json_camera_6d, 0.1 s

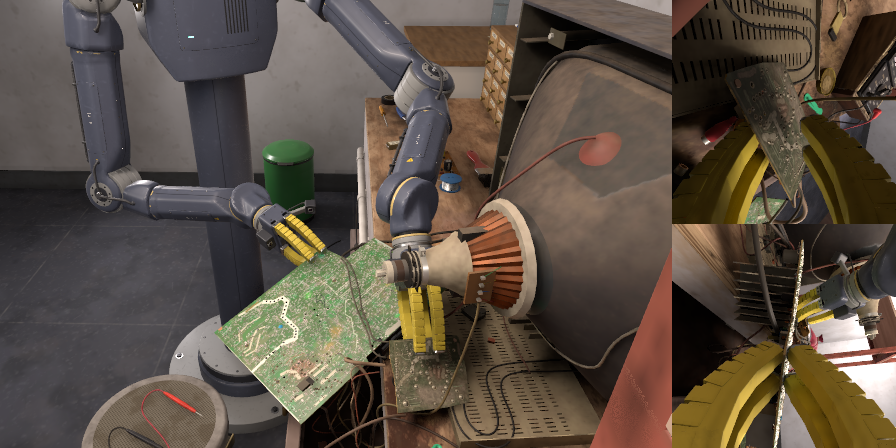R -34 69 1063, 68 46 -57, -15 -67 -73, 1. L 138 195 834, 9 97 -20, 10 -21 -97, 31. Camera 685, 0 -84 -54
{"right": {"position": [-0.034, 0.069, 1.063], "rotation": [0.718, -0.581, 0.383, -0.155, -0.671, -0.726], "gripper": 0.001}, "left": {"position": [0.138, 0.195, 0.834], "rotation": [0.991, -0.064, 0.114, 0.098, -0.213, -0.972], "gripper": 0.031}}

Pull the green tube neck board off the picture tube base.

{"right": {"position": [-0.034, 0.069, 1.063], "rotation": [0.718, -0.581, 0.383, -0.154, -0.670, -0.726], "gripper": 0.000}, "left": {"position": [0.136, 0.182, 0.837], "rotation": [0.992, -0.063, 0.114, 0.098, -0.213, -0.972], "gripper": 0.030}}
